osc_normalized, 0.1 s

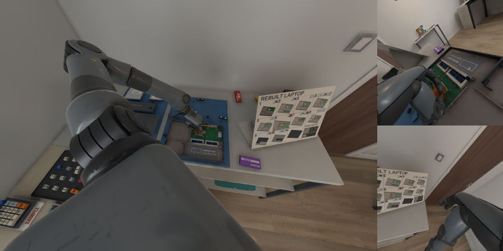R 582 -241 430, 0 0 -100, 100 0 0, 96, tips 17 -13 122, 29 106 123, 6 107 125, -18 107 121. L 402 330 39, 1 -4 -100, -46 88 -4, 0, tips 17 -33 107, 25 -55 110, 6 -45 66, -13 -42 59. Base. Head 48 55. Camera 99 54 662, 39 43 -82, 74 -68 0

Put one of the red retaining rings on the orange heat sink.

[0.000, 0.000, 0.000, 0.000, 0.000, 0.000, -1.00, 0.000, 0.000, 0.000, 0.000, 0.000, 0.000, 0.000, 0.000, 0.000, 0.000, 0.000, 0.000, 0.006, 0.006, -0.020, 0.000, 0.000, 0.000, 1.00, 0.000, 0.000, 0.000, 0.000, 0.000, 0.000, 0.000, 0.000, 0.000, 0.000, 0.000, 0.000, 0.000, 0.000, 0.000, 0.000, 0.000]
